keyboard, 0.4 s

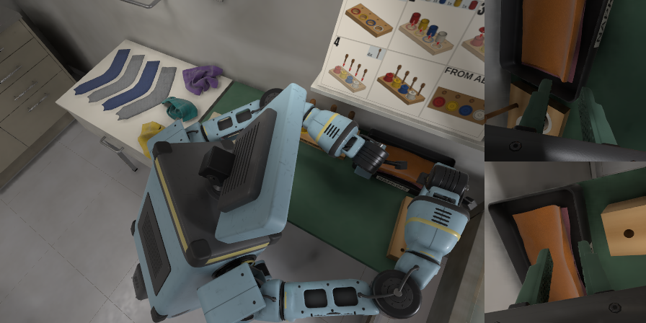R 458 903 395, 25 90 36, -50 44 -75, 30. L 302 902 495, 28 87 42, -49 50 -72, 31. Base. Camera 1813, -13 85 50, 99 15 0

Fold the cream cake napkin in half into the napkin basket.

R> a43 f2 s21 k6 e1 j4 z11 L> a41 f4 s17 k2 e1 j1 z10
